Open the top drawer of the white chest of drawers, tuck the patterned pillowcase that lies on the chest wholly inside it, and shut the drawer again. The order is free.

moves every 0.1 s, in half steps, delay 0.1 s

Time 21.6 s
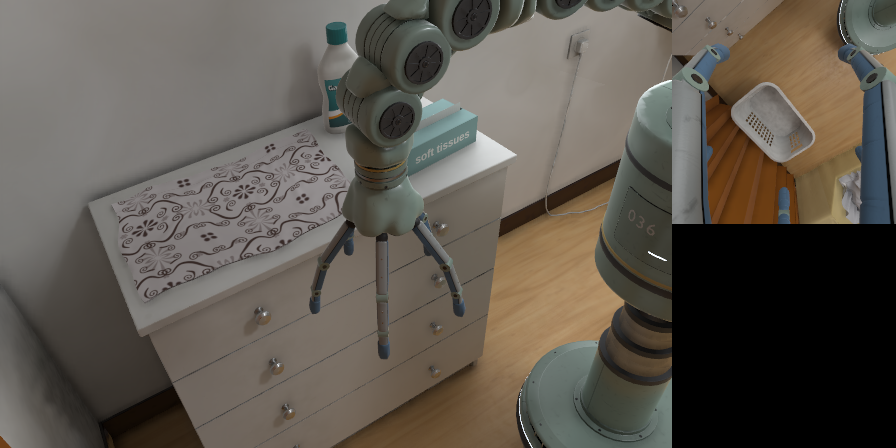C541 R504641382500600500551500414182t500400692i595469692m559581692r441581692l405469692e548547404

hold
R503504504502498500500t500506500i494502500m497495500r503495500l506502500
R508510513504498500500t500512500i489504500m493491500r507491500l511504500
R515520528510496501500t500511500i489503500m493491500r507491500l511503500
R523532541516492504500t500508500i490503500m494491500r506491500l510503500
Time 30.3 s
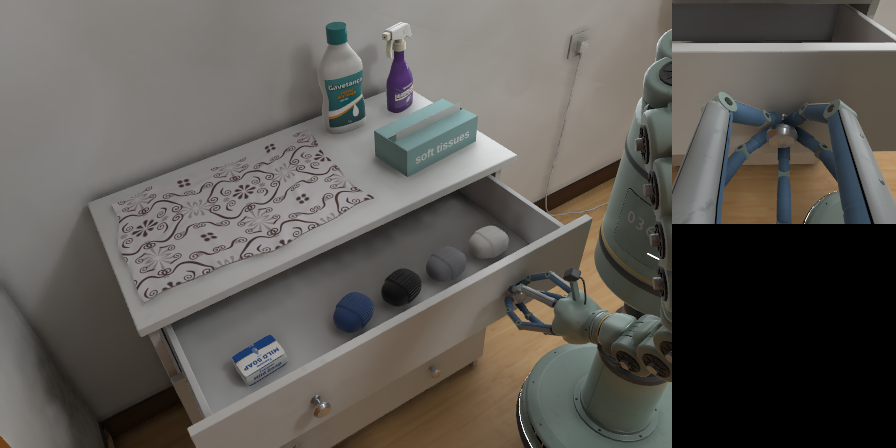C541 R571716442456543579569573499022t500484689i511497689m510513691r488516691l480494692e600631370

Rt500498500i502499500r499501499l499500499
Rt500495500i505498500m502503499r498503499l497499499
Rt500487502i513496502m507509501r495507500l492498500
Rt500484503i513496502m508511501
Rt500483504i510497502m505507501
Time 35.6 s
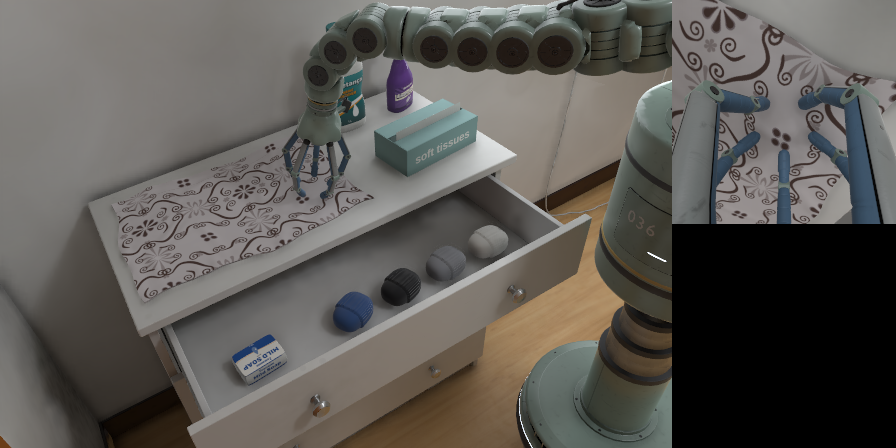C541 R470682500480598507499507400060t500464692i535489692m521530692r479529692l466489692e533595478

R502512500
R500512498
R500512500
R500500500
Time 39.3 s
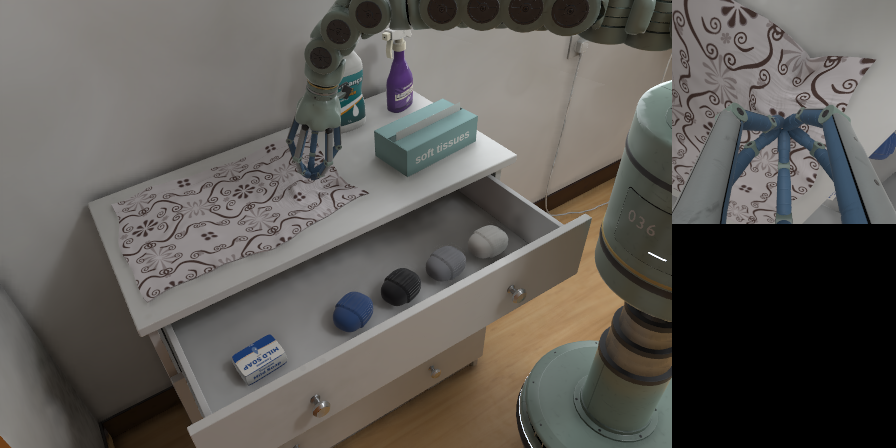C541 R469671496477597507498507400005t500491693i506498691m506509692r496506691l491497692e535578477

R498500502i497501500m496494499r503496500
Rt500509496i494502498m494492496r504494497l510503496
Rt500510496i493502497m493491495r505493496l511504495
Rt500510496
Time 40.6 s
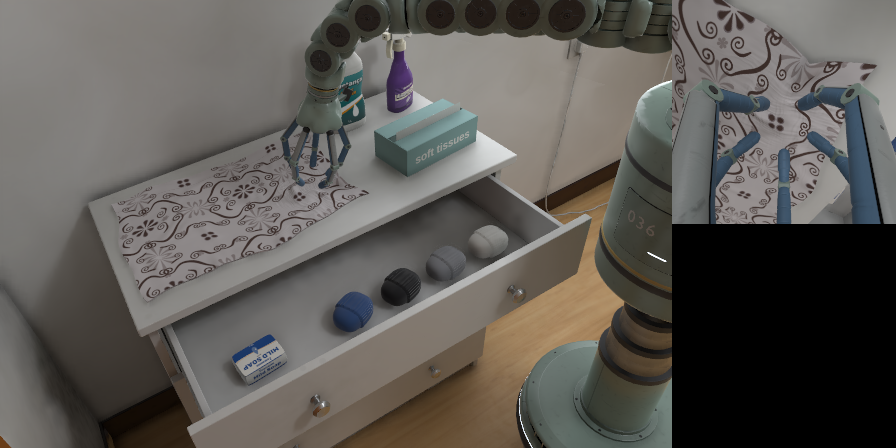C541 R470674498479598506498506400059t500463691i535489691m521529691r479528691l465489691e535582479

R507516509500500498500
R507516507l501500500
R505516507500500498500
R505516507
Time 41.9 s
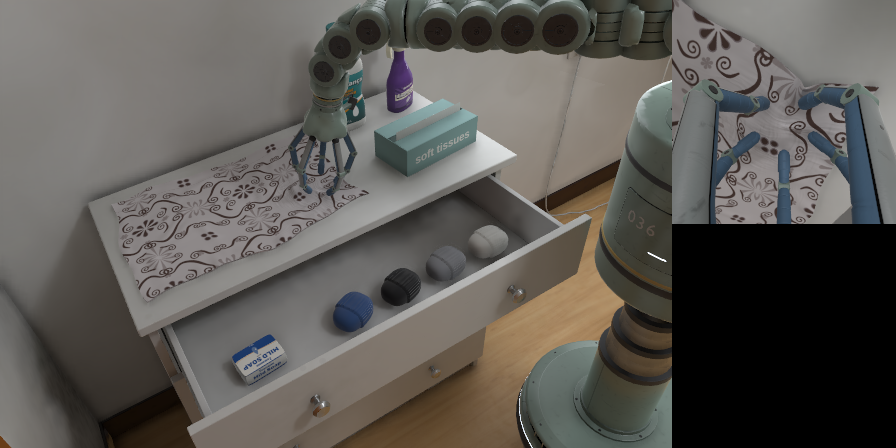C541 R473681502482598506497505400060t500463691i535489692m521529692r479529691l466489691e535589481

R500510500
R500512500
R500512500
R500510500
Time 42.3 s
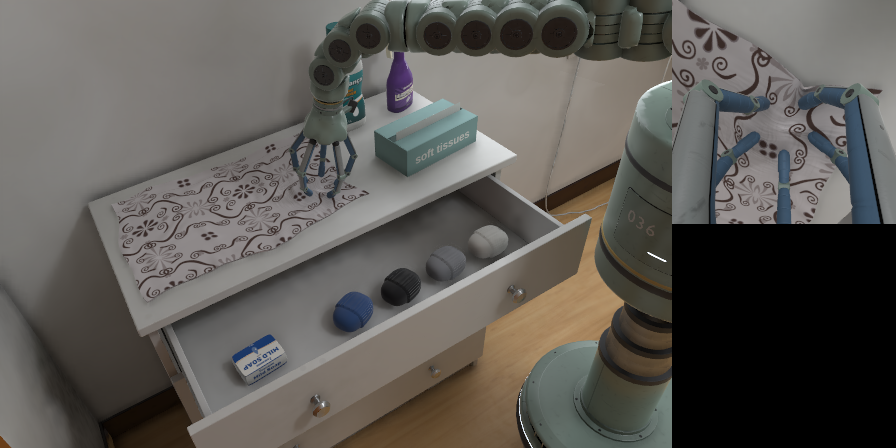C541 R473683502482598506497505400060t500463691i535489692m521529692r479529691l466489691e535591481

R500510500
R500500500
hold
hold
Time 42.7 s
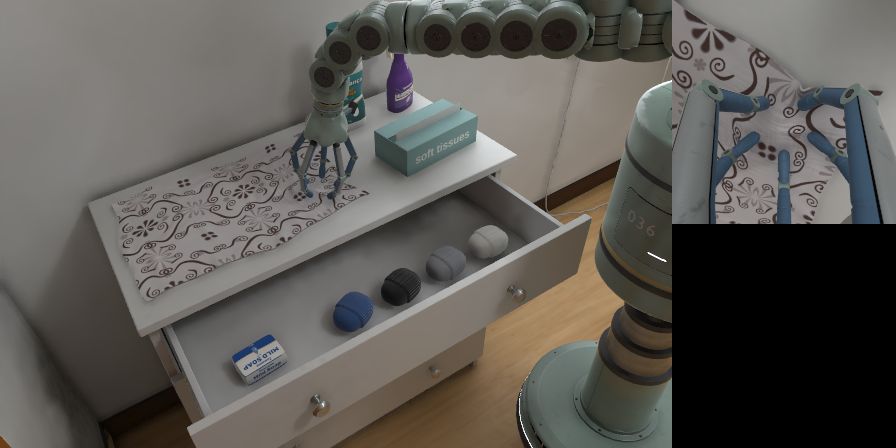C541 R473683502482598506497505400060t500463691i534489691m521529691r479529691l466489691e535591481

hold
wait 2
R500502500t500503500i497501500m498497500r502498500l503501500
R500504500t500508500i492503500m495493500r505493500l508503500
R500506500t500512500i489504500m493490500r507491500l511503500
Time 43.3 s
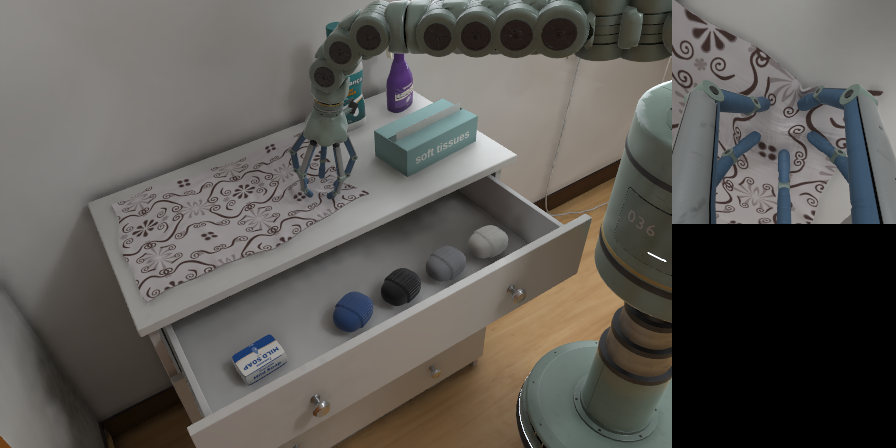C541 R473684502482598506497505400052t500467691i530490691m519526691r481526691l469490691e535591481

R498508500t500511500i489504500m493490500r507491500l511504500
R498508500t500512500i489503500m493490500r507491500l511504500
R498508500t500511500i490503500m493491500r507491500l511504500
Rt500510500i492503501m498497501r506491500l510503500
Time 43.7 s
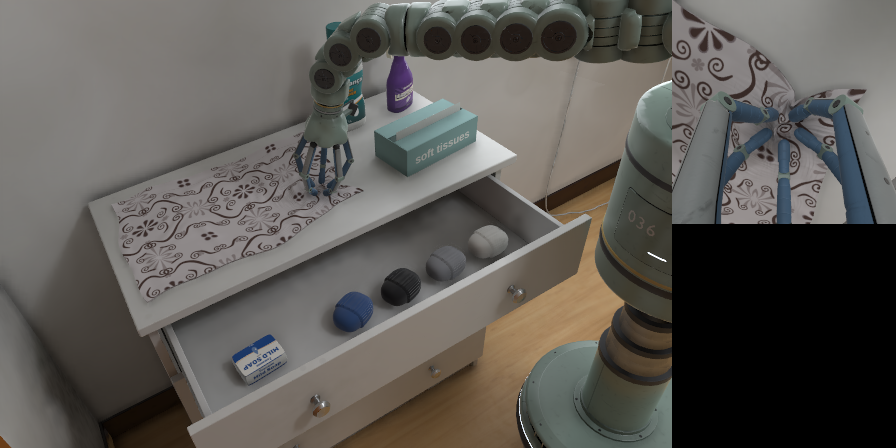C541 R473685502482598505497505400020t500484691i514495690m509512691r490514691l484495691e535593481

Rt500514495i483506493m489485493r512484492l519506492
R500506502t500529486i464512480m477468480r523468479l538512479
Rt500537479i453515469m470459469r528462470l546515469
R500506500t500535481i454515471m473462471r524466474l541513473
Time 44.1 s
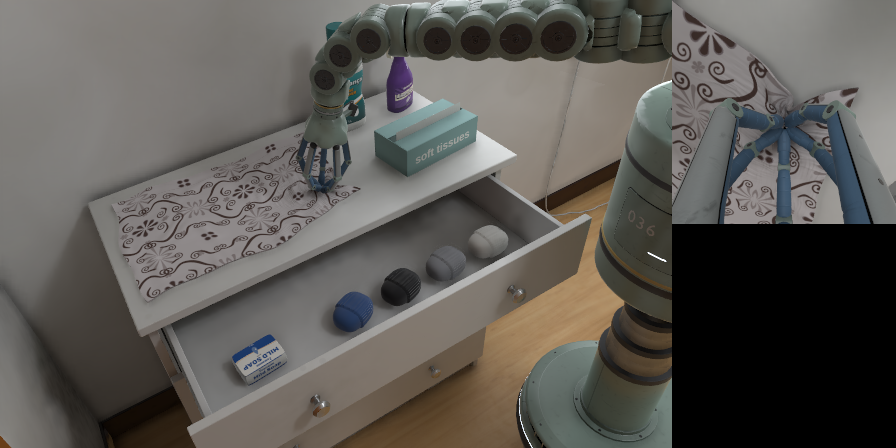C541 R473685502482598506497505400000t500491690i510497689m504505689r498503687l495498688e535593481

Rt500532482i455515472m474465473r523469476l539513475
Rt500530483i458514474m476466475r521471478l537512477
Rt500532482i455515472m474464473r523468476l539513475
Rt500534480i452515469m472462470r525466473l542514472
R500508500i452516468m472461469l543514471
Rt500535480
Rr525465472
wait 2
R500502500
R500496500
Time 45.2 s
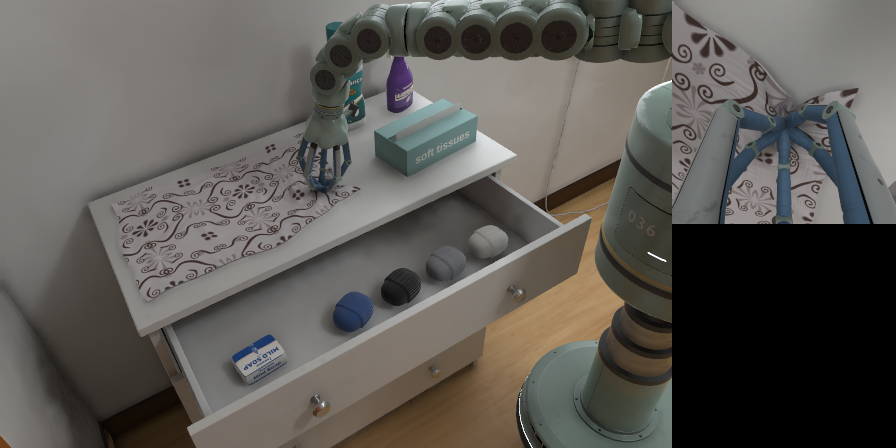C541 R473685502482598506497505400000t500492690i510497689m504505689r498503687l495498688e535592481

R500486498
R500474496
R499458492500500502500
R498442484500500504500
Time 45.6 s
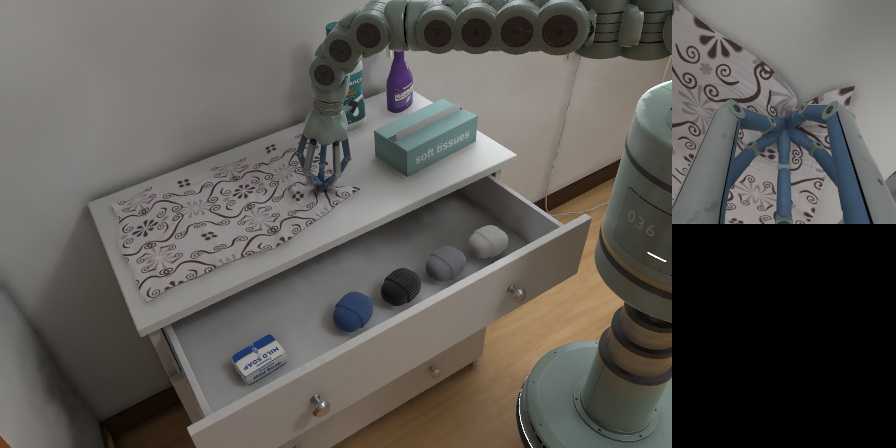C541 R473681501482598506497505400000t500492690i510497689m504505689r498503687l495498688e535586481

R495416477501500506500
R498406469501500506500
R496396467501498506500
R492392467501498508500
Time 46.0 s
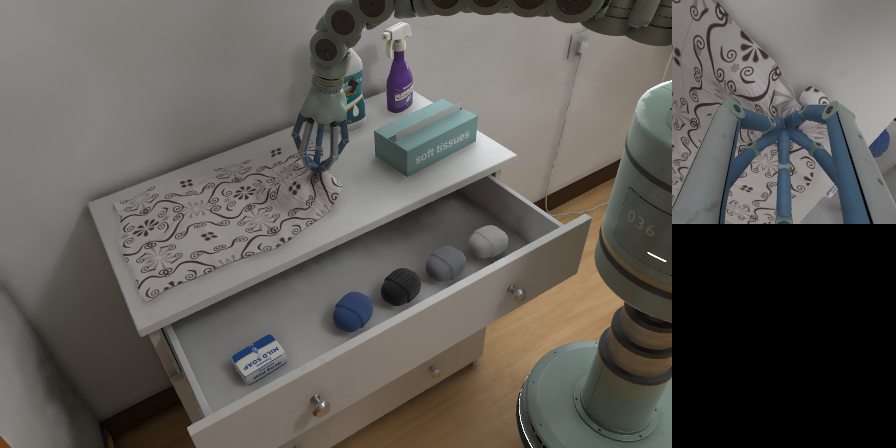C541 R472662496476597506497506400000t500492690i510497689m504505689r498503687l495498688e538565476

R494394467499500508500i452516468
R494394465499500508500m472461468
R496394467501500508500
R496396467501500508500
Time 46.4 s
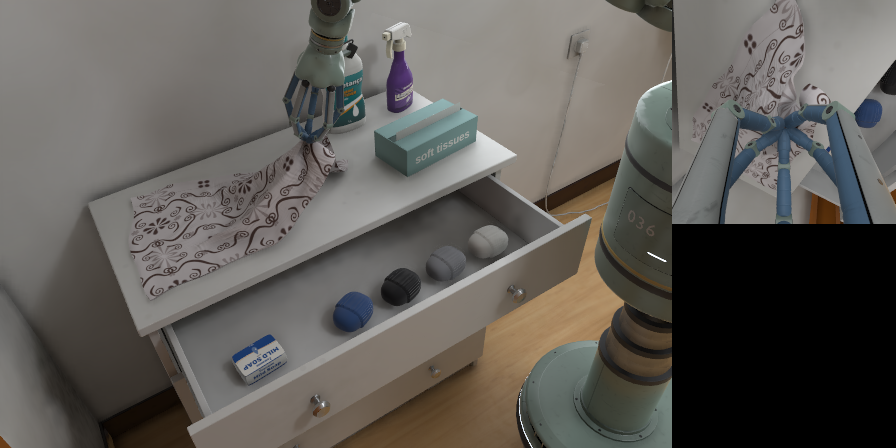C541 R471639488470595507497506400000t500492689i509497689m504505689r498503687l495498688e544547470

R494394465499500508500
R493396463499498508500
R493402457499498508500
R492410453499500510500
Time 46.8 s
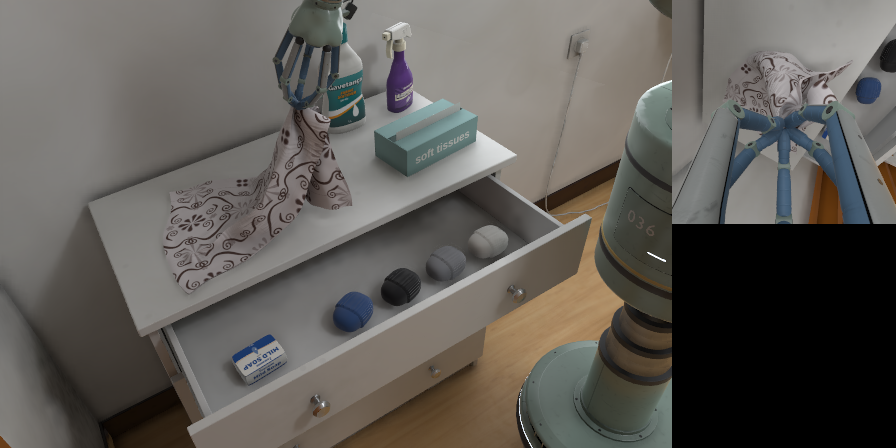C541 R469616480463593507497506400000t500492689i509497689m504505689r498503687l495498688e549534463

R489416444499500510500
R488422436497498510500
R487432430495496509500
R484438421495496511500
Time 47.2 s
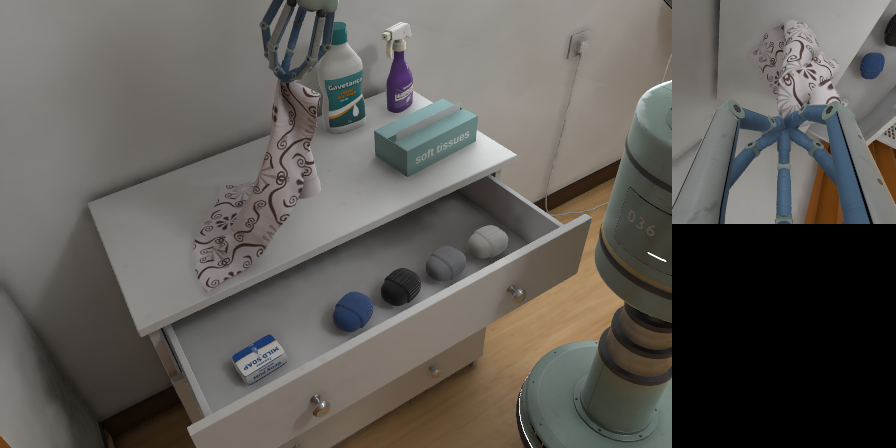C541 R466598467456590505497504400000t500492689i509497689m504505689r498503687l495498688e553526456

R481444411492498513500
R482450405492498513500
R479452407492496513500
R480452405492496513500
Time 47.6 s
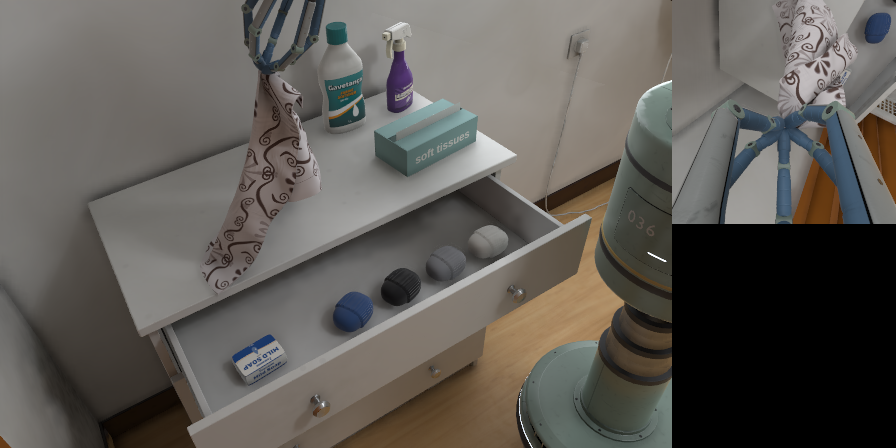C541 R462586448448585500499499400000t500492689i509497689m504505689r498503687l495498688e555523446

R481456407492496513500
R483460411492496513500
R483462423493498511500
R486468434495498509500
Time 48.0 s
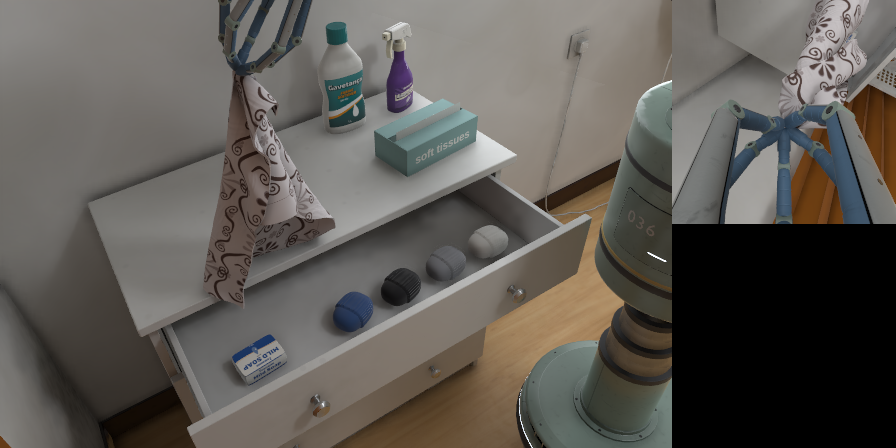C541 R457576427440580494502494400000t500492689i509497689m504505689r498503687l495498688e555522437

R489476446495498509500
R491480457495498507500
R494486471
R494492483498498504500
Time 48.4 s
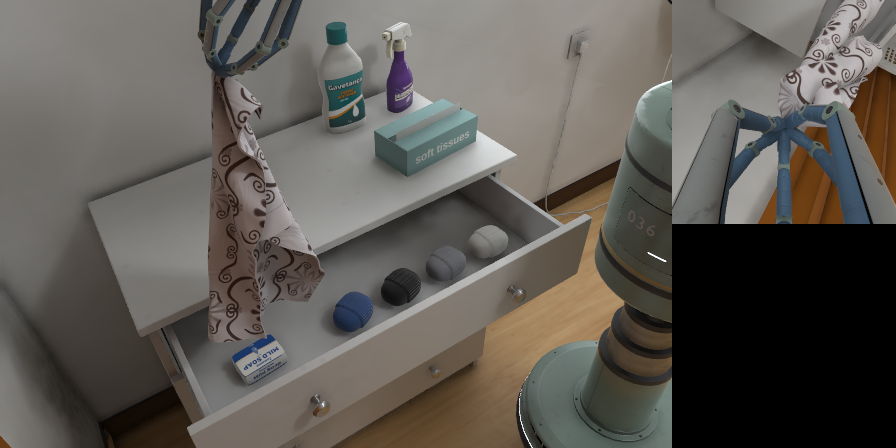C541 R455571416436577491503491400000t500492689i509497689m504505689r498503687l495498688e554524433

R497496492
Rt500534480
hold
hold
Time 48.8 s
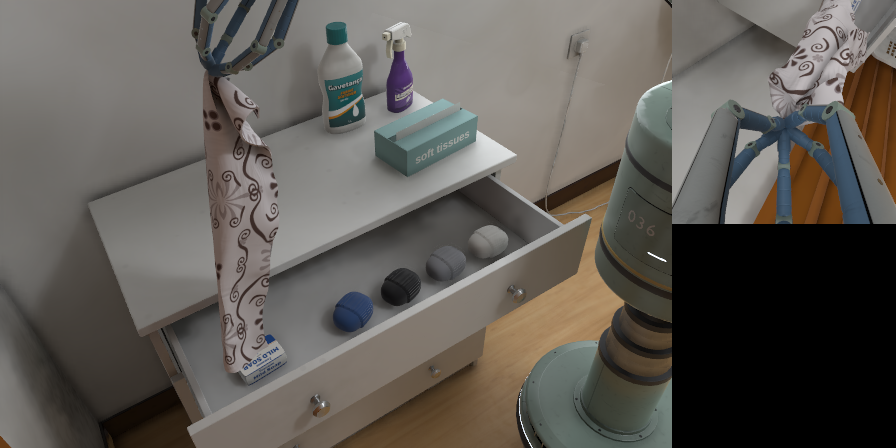C541 R454570414435576490504490401000t500492689i509497689m504505689r498503687l495498688e555523432

hold
hold
hold
hold
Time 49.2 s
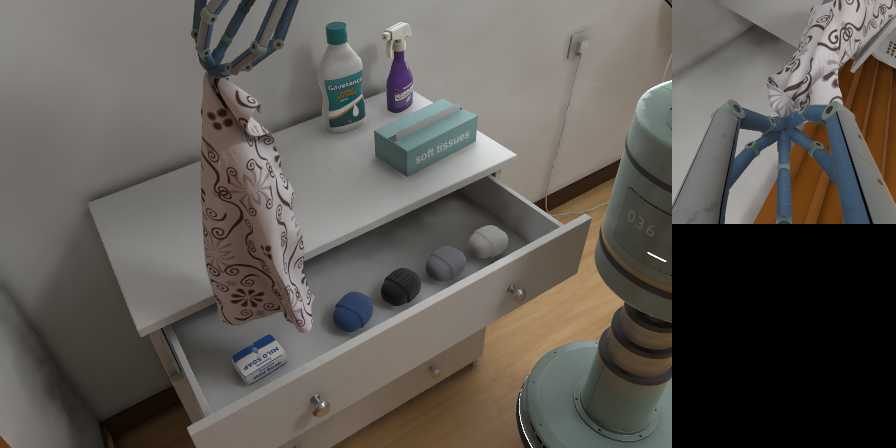C541 R454570415435576490504490401000t500492689i509497689m504505689r498503687l495498688e555523432

hold
hold
hold
hold
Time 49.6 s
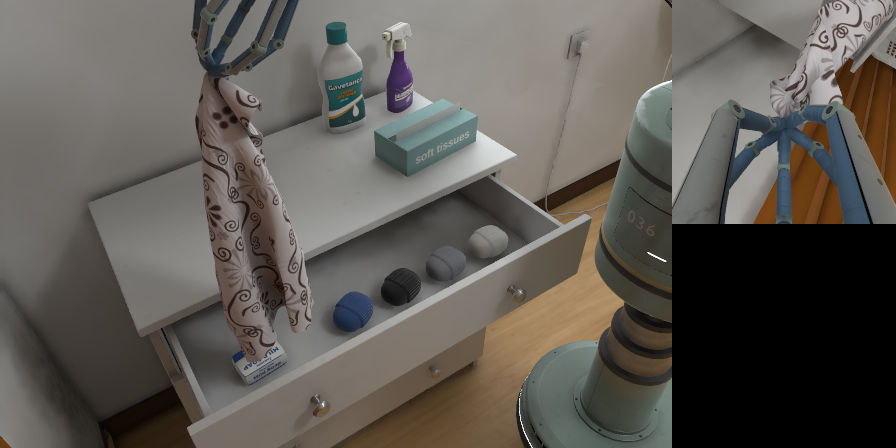C541 R454570415435576490504490401000t500492689i509497689m504505689r498503687l495498688e555523432

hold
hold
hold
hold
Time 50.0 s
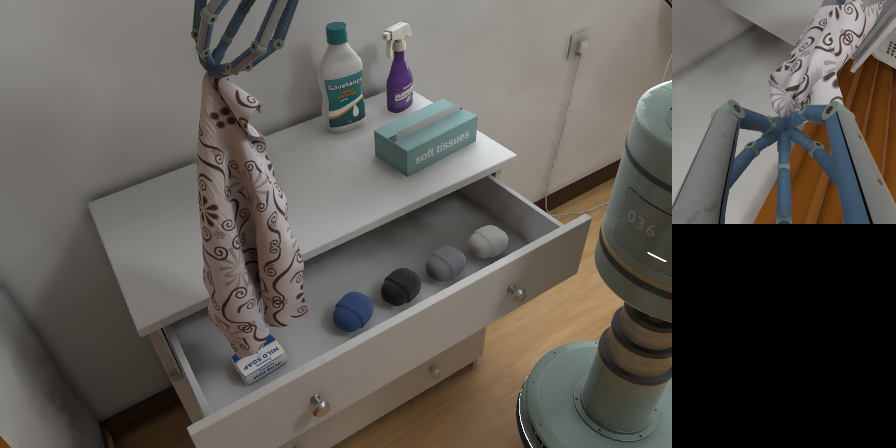C541 R454570415435576490504490401000t500492689i509497689m504505689r498503687l495498688e555523432

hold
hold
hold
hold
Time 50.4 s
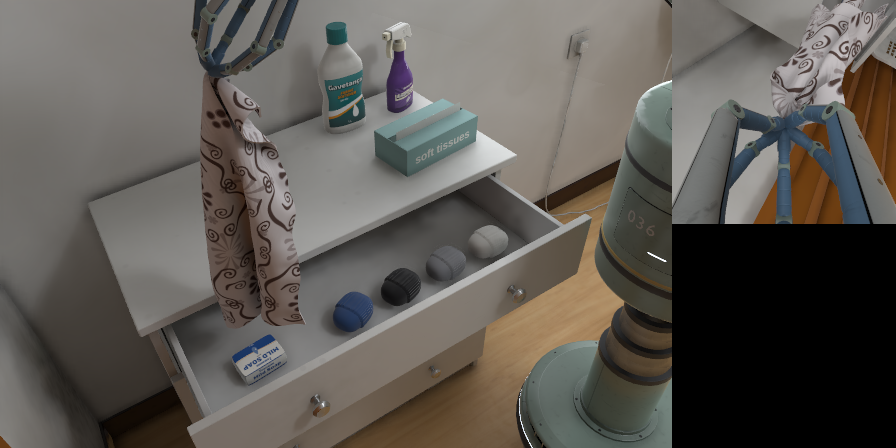C541 R454570415435576490504490401000t500492689i509497689m504505689r498503687l495498688e555523432

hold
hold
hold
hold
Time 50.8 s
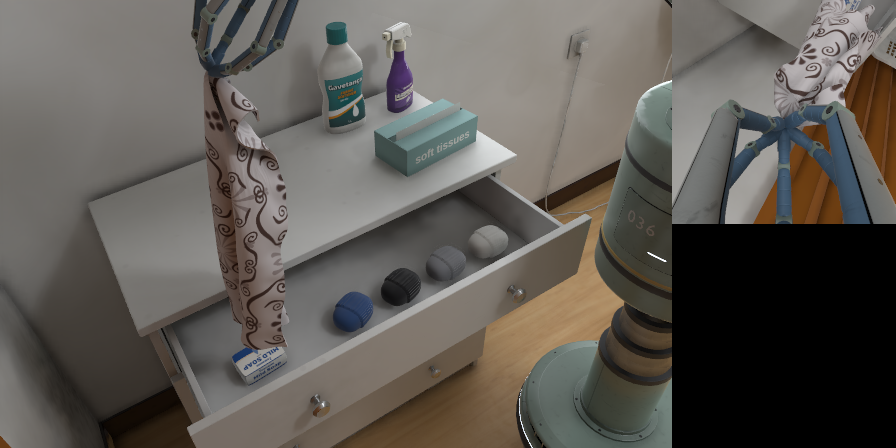C541 R454570415435576490504490401000t500492689i509497689m504505689r498503687l495498688e555523432

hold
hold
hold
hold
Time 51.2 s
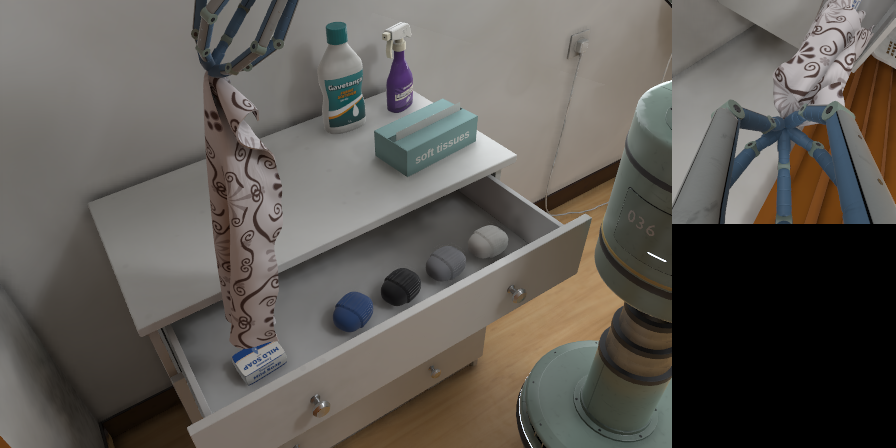C541 R454570415435576490504490401000t500492689i509497689m504505689r498503687l495498688e555523432

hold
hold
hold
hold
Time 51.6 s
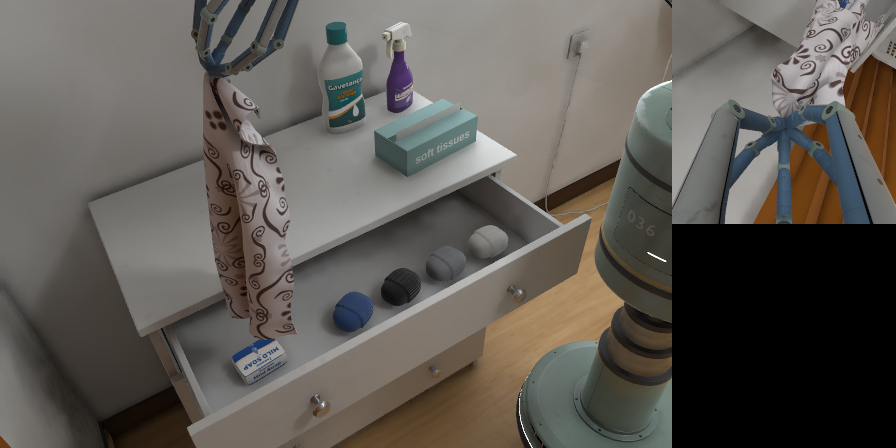C541 R454570415435576490504490401000t500492689i509497689m504505689r498503687l495498688e555523432

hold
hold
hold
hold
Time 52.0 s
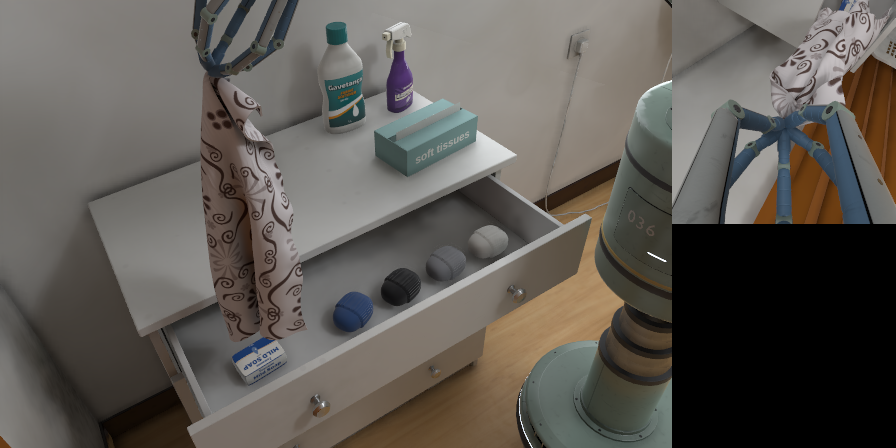C541 R454570415435576490504490401000t500492689i509497689m504505689r498503687l495498688e555523432

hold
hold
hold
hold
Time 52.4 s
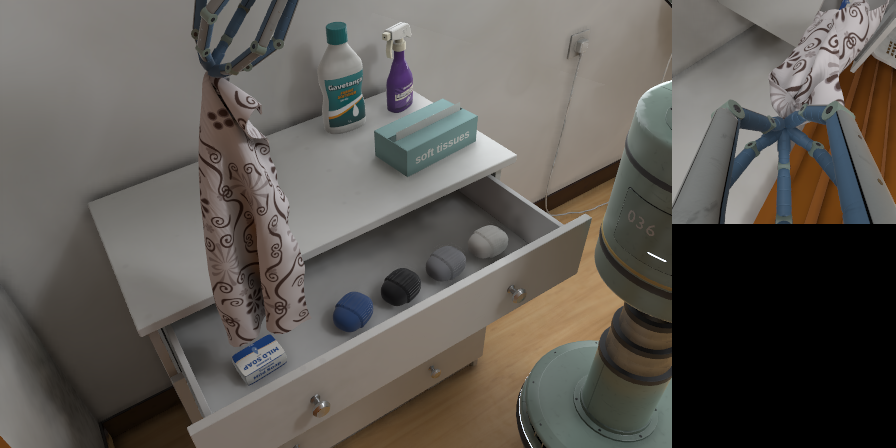C541 R454570415435576490504490401000t500492689i509497689m504505689r498503687l495498688e555523432

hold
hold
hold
R500502500
